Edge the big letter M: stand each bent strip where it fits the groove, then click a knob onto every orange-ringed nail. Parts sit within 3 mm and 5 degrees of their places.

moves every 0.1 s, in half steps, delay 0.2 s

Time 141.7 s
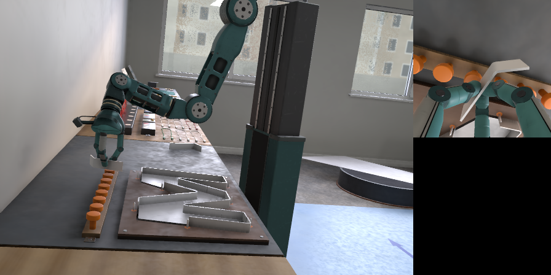C511 R435583548500600500513500599000t500490652i506503649m495503651e500539581

R596508525500534500500t501536472m534477463
R569516518500526500500t501536472m534477463
R537522510500514498500t501536472m534477463
R514522502502506498500t501536472m534477463
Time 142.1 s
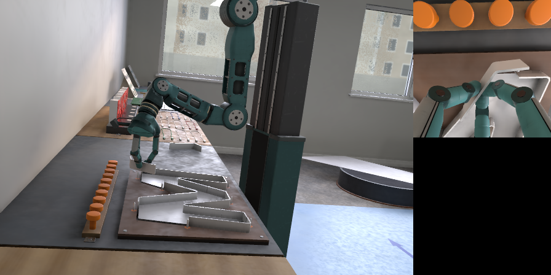C511 R460583554500600499542501591000t500490652i506503649m495503651e529542588

R502514500t501536472m534477463
R500506500t501536472m534477463
Rt501536471m534476463
Rt501536471m533476463
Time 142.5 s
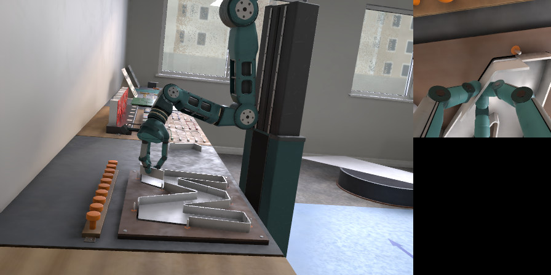C511 R465587556501600500549500587000t500490652i506503649m495503651e536541590

Rt501536471m533476463
Rt501536471m533476463
R498502502t501536471m533476463
R498510502t502536471m533476463
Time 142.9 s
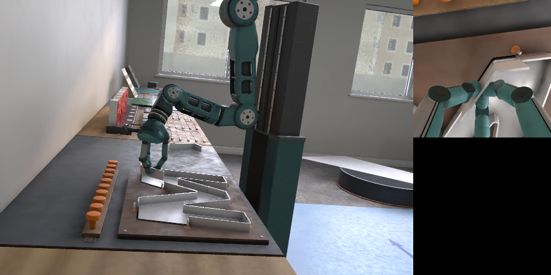C511 R465587556501600500549500587000t500490652i506503649m495503651e536541590

R500520502t502536471m533476463
R504526501t502536471m533476463
R506526501t502536471m533476463
R502520502t502536471m533476464
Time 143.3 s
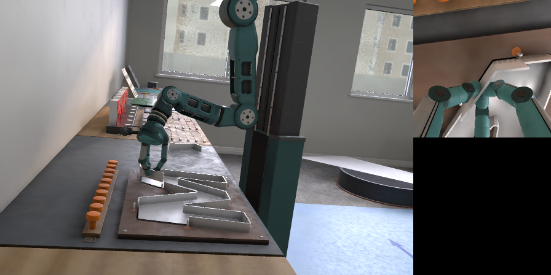C511 R465590556501600500548500587000t500490652i506503649m495503651e536541590

R500512502t502536471m533476464
R502506502t502536471m533476464
R504504501t502536471m533475464
R502502502t502536471m532475464
